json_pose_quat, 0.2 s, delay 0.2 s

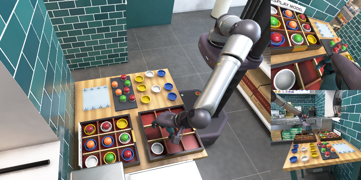R 490 452 81, 0 1 -100, 70 -71 0, 46, tips 15 5 124, 15 89 125, 6 44 74, -10 40 66, -22 39 59. Base. Camera 659 815 831, -8 -64 -77, -99 13 0
{"arm": {"position": [0.490, 0.452, 0.081], "rotation": [0.004, -0.925, -0.380, -0.003], "gripper": 0.046, "thumb": [0.015, 0.005, 0.124], "index": [0.015, 0.089, 0.125], "middle": [0.006, 0.044, 0.074], "ring": [-0.010, 0.040, 0.066], "little": [-0.022, 0.039, 0.059]}, "base": [0.000, 0.000, 0.000]}

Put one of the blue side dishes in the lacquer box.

{"arm": {"position": [0.437, 0.352, 0.082], "rotation": [0.002, -0.947, -0.320, -0.001], "gripper": 0.047, "middle": [0.006, 0.044, 0.073], "little": [-0.021, 0.039, 0.059]}}
